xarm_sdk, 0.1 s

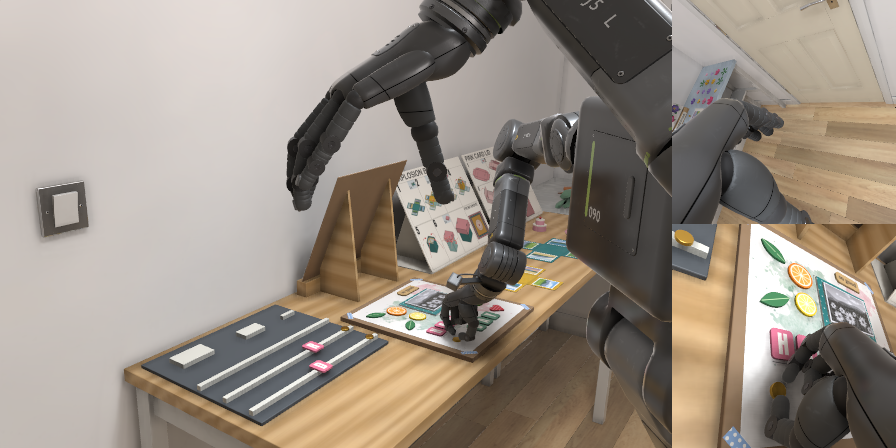R 157 -418 17, -1 2 -100, 42 -91 -2, 7, tips 18 31 106, 18 61 108, 7 45 63, -10 43 56, -22 41 51. L 418 284 495, 0 0 -100, -100 0 0, 96, tips 15 12 123, 21 -106 124, 4 -106 125, -13 -107 122, -28 -104 102. Base. Camera 473 798 609, -4 -96 -27, -100 5 0
right.set_servo_cartesian([156.8, -417.7, 17.1, -179.0, -0.1, 25.0])
right.set_gripper_position(62)
right.move_thumb(17.6, 30.9, 106.4)
right.move_index(18.0, 60.8, 108.2)
right.move_middle(6.8, 45.0, 62.6)
right.move_ring(-9.7, 42.8, 55.9)
right.move_little(-21.9, 41.5, 51.3)
left.set_servo_cartesian([417.7, 283.9, 494.7, -180.0, 0.0, -90.0])
left.set_gripper_position(850)
left.move_thumb(15.0, 12.0, 123.1)
left.move_index(21.1, -105.7, 124.2)
left.move_middle(4.0, -106.2, 125.3)
left.move_ring(-12.5, -106.9, 121.5)
left.move_little(-28.1, -104.4, 102.2)
base.move(0.0, 0.0, 0.0)

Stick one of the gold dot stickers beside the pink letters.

right.set_servo_cartesian([148.9, -402.7, 17.6, -172.7, 0.2, 25.0])
right.set_gripper_position(131)
right.move_thumb(17.6, 25.4, 106.9)
right.move_index(17.0, 68.3, 108.2)
right.move_middle(6.8, 43.5, 68.1)
right.move_ring(-9.7, 40.8, 59.9)
right.move_little(-21.8, 40.5, 53.8)
left.set_servo_cartesian([417.6, 283.9, 494.8, -179.9, 0.0, -90.0])
base.move(0.1, 0.0, 0.0)
